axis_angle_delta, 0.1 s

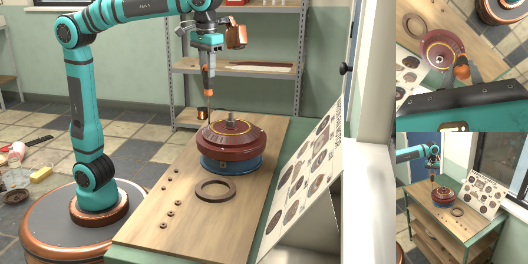R 600 -164 285, 0 0 -100, -73 69 0, 31. Base. Camera 832 -1323 620, -21 89 -41, 98 21 -4

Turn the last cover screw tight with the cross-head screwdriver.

position: -0.1 0.1 -0.2; rotation: 0.00 0.00 -1.00 33.5; gripper: 0.0
base: 0.0 0.0 0.0
